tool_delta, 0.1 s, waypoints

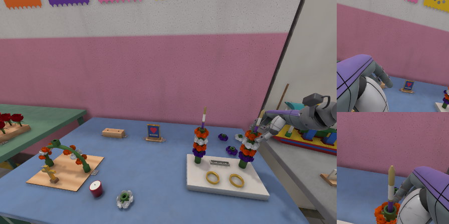R 306 255 350, -49 86 13, 22 -2 98, 26, tips 15 17 124, 14 72 125, 7 45 64, -10 43 57. L -386 88 61, 74 62 25, 15 21 -97, 42, tips 15 -8 124, 15 -86 125, 7 -44 74, -10 -41 66. Base. Head -6 26. Camera 448, 0 43 90, 100 0 0

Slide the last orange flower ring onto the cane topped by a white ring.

R498500504500499500501t500500500i500500500m500500500r500500500 L500500500500499500501t500500500i500500500m500500499r500500499 B500500500 E505504
